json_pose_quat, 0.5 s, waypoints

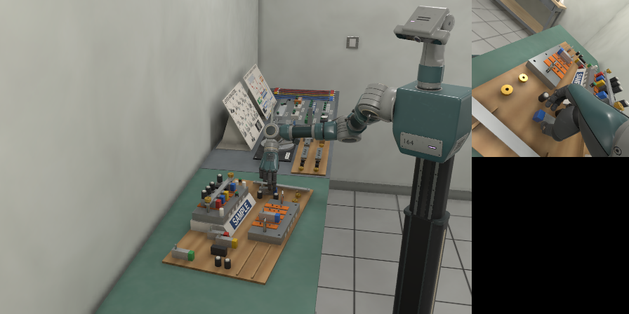R 68 -592 53, -1 0 -100, 85 53 -1, 30, tips 15 24 124, 23 69 125, 6 70 125, -10 40 66, -21 39 60. Base. Camera 1581 572 959, -69 -62 -38, -67 74 -1
{"arm": {"position": [0.068, -0.592, 0.053], "rotation": [0.004, -0.487, -0.873, 0.002], "gripper": 0.030, "thumb": [0.015, 0.024, 0.124], "index": [0.023, 0.069, 0.125], "middle": [0.006, 0.070, 0.125], "ring": [-0.010, 0.040, 0.066], "little": [-0.021, 0.039, 0.060]}, "base": [0.000, 0.000, 0.000]}

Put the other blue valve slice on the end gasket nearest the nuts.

{"arm": {"position": [0.066, -0.594, 0.034], "rotation": [0.004, -0.479, -0.878, 0.001]}}
